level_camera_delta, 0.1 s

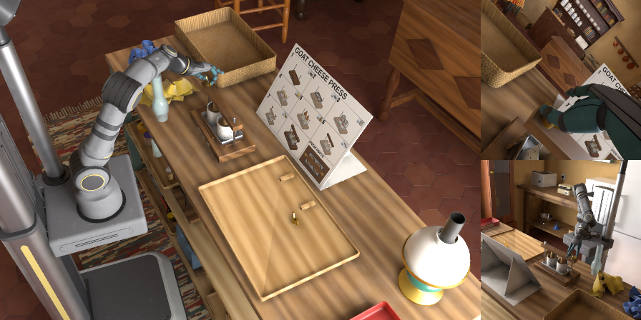R -108 1119 1371, 18 98 9, 87 -20 44, 23, tips 39 43 99, 20 105 96, 4 51 103. Camera 2084, 0 74 67, 100 -1 0

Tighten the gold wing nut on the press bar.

R500498500500501500500t498499500i500501500m500501500
